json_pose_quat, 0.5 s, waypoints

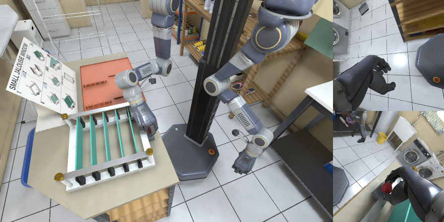R 387 -47 927, 0 0 -100, 24 97 0, 28, tips 15 23 124, 23 66 125, 6 67 125, -11 43 56, -22 42 50. L 150 349 706, -42 0 -91, -91 0 42, 38, tips 15 -20 124, 21 -73 125, 4 -74 125, -12 -74 122, -28 -76 110. Base. Camera 678 265 1547, -51 -39 -77, -62 79 1
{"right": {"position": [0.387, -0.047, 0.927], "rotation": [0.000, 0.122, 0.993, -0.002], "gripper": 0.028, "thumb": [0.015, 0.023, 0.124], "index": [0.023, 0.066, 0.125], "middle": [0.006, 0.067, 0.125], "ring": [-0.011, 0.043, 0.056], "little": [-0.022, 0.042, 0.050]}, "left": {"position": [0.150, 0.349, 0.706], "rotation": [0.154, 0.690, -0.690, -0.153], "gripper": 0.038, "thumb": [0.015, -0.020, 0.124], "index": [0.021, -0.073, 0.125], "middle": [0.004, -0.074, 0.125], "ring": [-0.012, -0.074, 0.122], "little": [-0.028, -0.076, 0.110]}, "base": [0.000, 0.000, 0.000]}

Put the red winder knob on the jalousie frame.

{"right": {"position": [0.387, -0.047, 0.918], "rotation": [0.001, 0.127, 0.992, -0.002], "gripper": 0.013, "thumb": [0.016, 0.043, 0.118], "index": [0.022, 0.057, 0.122], "middle": [0.005, 0.056, 0.121], "ring": [-0.011, 0.044, 0.055], "little": [-0.021, 0.041, 0.051]}, "left": {"rotation": [0.147, 0.692, -0.691, -0.150], "gripper": 0.039, "index": [0.021, -0.074, 0.126]}}
